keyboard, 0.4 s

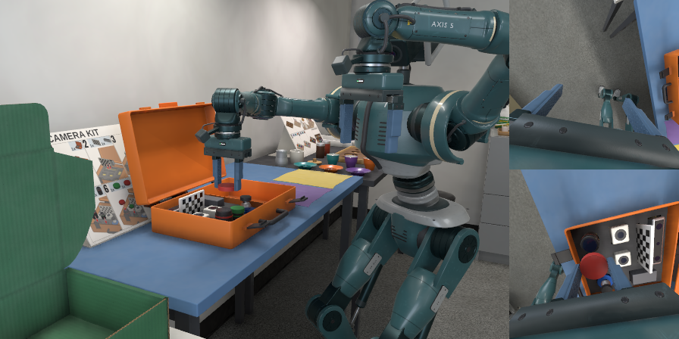R -65 275 1088, 0 100 1, -89 -1 46, 47. L 205 118 796, 0 100 0, -46 0 89, 110. Base. Camera 417, 0 21 98, 100 -1 0

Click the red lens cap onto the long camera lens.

R> a6 f21 s20 x8
